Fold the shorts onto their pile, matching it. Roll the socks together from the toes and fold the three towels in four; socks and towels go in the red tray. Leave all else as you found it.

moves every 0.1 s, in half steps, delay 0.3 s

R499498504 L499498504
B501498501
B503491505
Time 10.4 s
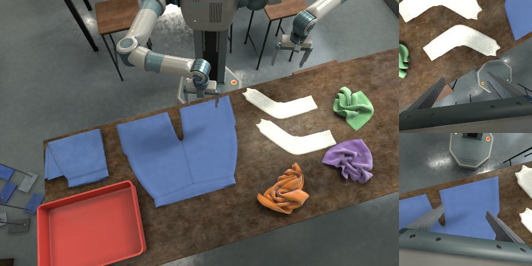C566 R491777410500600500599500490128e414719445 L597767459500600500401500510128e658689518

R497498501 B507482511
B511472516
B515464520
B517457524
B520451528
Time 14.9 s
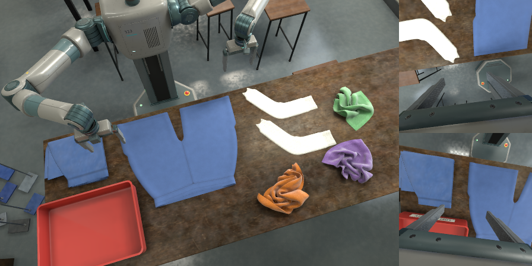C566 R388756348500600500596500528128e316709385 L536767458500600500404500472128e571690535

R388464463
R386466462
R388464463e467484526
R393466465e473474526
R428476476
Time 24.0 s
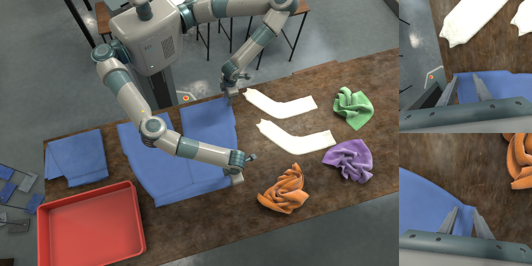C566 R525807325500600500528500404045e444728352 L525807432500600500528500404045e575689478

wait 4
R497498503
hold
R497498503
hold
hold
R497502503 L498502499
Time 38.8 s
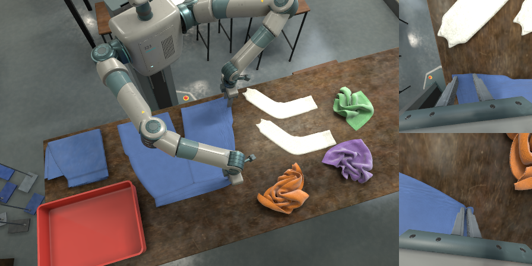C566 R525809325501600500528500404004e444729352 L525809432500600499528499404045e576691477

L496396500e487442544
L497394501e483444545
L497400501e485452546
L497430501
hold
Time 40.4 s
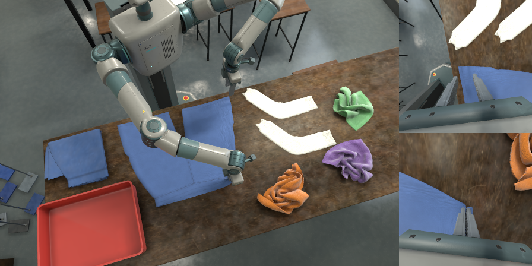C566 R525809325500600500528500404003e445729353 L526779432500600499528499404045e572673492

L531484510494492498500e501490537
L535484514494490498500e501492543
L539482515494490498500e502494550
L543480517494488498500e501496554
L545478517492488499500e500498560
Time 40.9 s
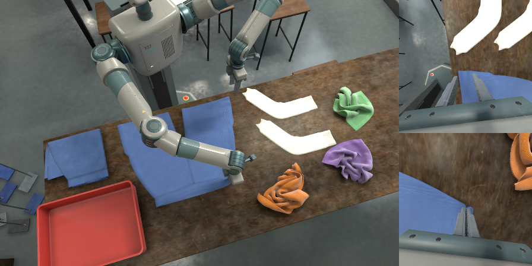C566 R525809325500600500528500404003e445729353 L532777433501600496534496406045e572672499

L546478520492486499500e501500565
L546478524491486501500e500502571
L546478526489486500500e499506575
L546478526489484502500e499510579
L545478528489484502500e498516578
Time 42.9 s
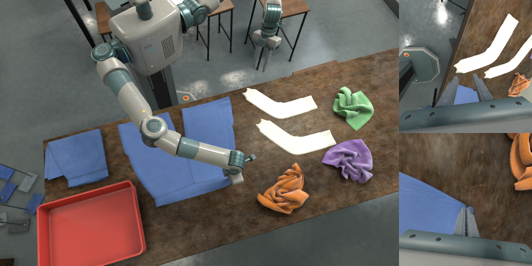C566 R525809325500600500528500404003e445729352 L564770456491592461573479435045e570700567

L474530501499496513500e511578500
L470530495499500513500e514582491
L463530490499502513500e517586483
Re505504504 L459528484499504513500e518586477
L455526478499506513500e519584467
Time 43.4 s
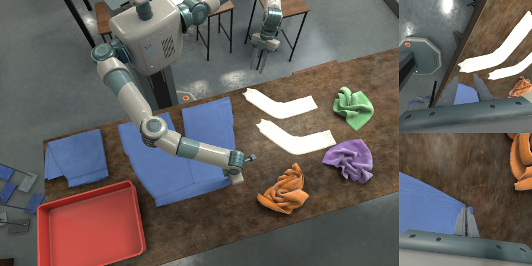C566 R525809325500600500528500404003e445729352 L560778458483590459578486439045e571716571

L451522472500510511500e522580453
L448520467502512511500e525574445
L449516465503514510500e526562439
L449514465503514508500e525552435
L447512465503516503500e525544430
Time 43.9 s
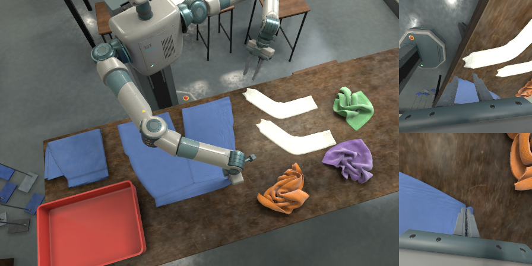C566 R525809325500600500528500404003e445729352 L551784453473587460576494435045e574733566

L447508465504516501500e525534424
L449506465504518500500e525526419
L450504468505518498500e524520421
L454502469506518496500e522514421
L455500472507518494500e521506418
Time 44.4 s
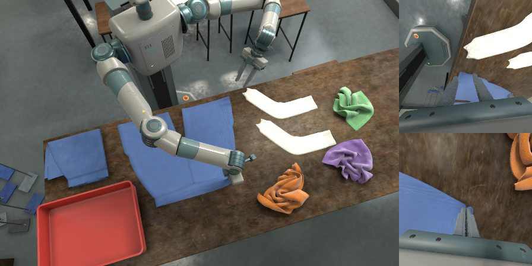C566 R525809325500600500528500404003e445729352 L540787445464587466568499427045e580744551

L459498473507520492500e520496415
L462498477505520491500e516488420
L466496478506518490500e514488424
L469496481507516488500e512480423
L472496483508516486500e511476423
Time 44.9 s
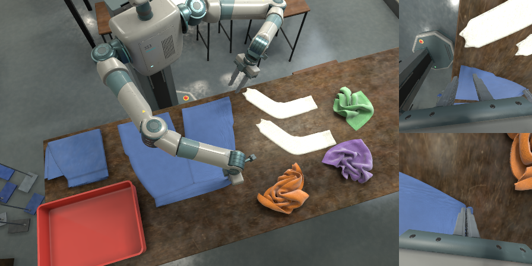C566 R525809325500600500528500404003e445729352 L531788438464590476556500417045e585746533

L478494485508516486500e508468428
L481494488508516484500e506468429
L485492490508514484500e506464436
L488494491506514483500e500464438
L492492493506512483500e501462447
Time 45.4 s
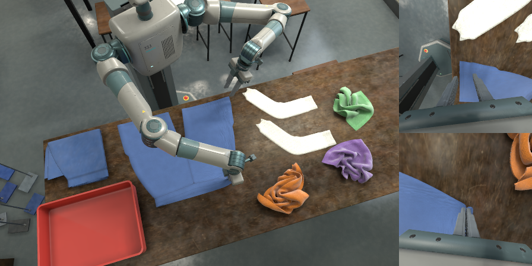C566 R525809325500600500528500404003e445729352 L525787434470594485545500411045e588741516

L496492494506510483500e497462447
L498492495506510483500e497462452
L498490495506508485500e498462456
L499492497506508485500e497468463
L501492498503506486500e495470468
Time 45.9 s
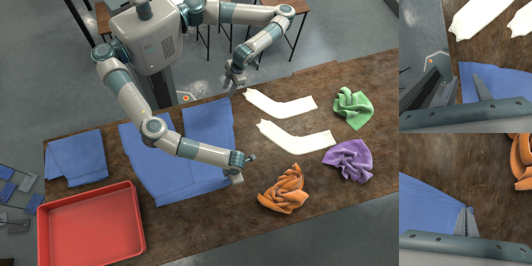C566 R525809325500600500528500404003e445729352 L523786432482598493536500407045e588732503

L503492497503506486500e494468470
L503492497503506486500e496472473
L503494499504504489500e496476477
L503492499504504491500
L503494499503502493500
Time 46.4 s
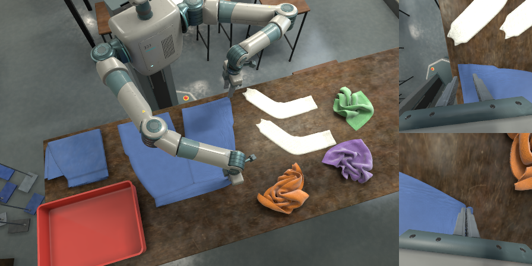C566 R525809325500600500528500404003e445729353 L524785432493600497531500405045e587724495

L500496500502502494500e495484485
L500496500501502496500e498488493
hold
L497498501501500498500
hold
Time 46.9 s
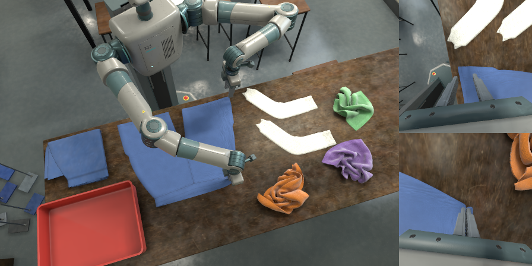C566 R525809325500600500528500404003e445729352 L525784431499600500528500404045e586720491

hold
hold
L496524499
L497550497
L497570497
L497572497
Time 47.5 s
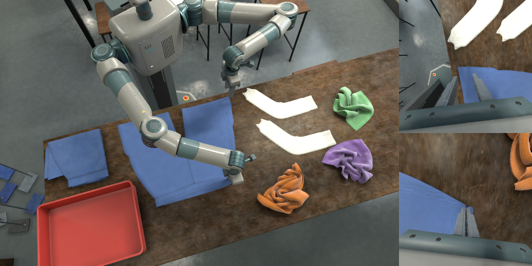C566 R525809325500600500528500404003e445729352 L525784431500600500528500404045e586718490

L497572497
L497568497
L496554499e499530497
L496538500
L496524499
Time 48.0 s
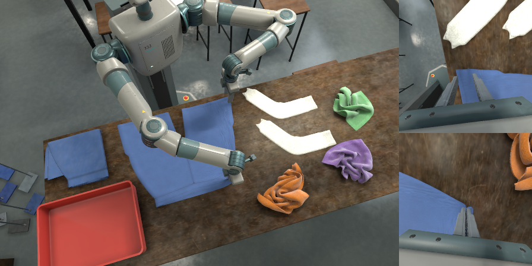C566 R525809325500600500528500404003e445729352 L525796431500600501528501404045e586728489

L496522500
L498522499
L497520501
L498512499
hold
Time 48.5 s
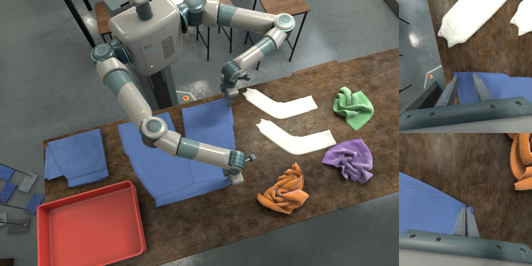C566 R525809325500600500528500404003e445729352 L525807430500600500528500404045e586733488

hold
hold
L497504501498500499490
hold
hold
hold
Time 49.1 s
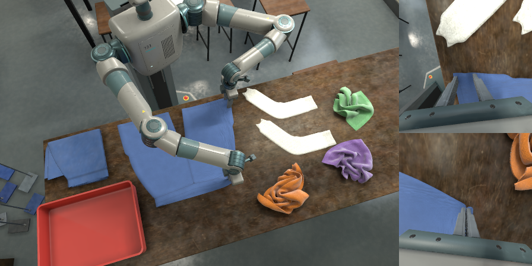C566 R525809325500600500528500404003e445729352 L525809430500600500528500404045e586734488

L498504499500500500491
hold
L498502499
hold
L499502502501500498490
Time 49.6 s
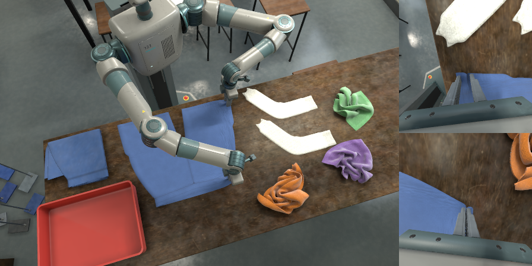C566 R525809325500600500528500404003e445729352 L525809430500600500528500404027e586735489

hold
L497502501
hold
L497502501500500500492
hold
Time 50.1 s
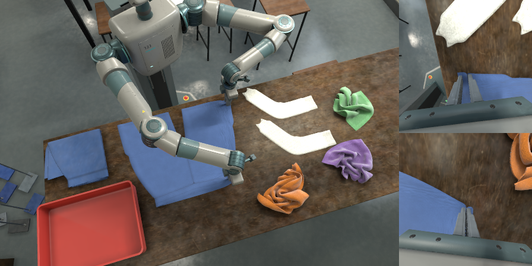C566 R525809325500600500528500404003e445729352 L525809430500600500528500404017e586734488

hold
hold
L499502502500500500494
L499502502500500500494
hold
hold
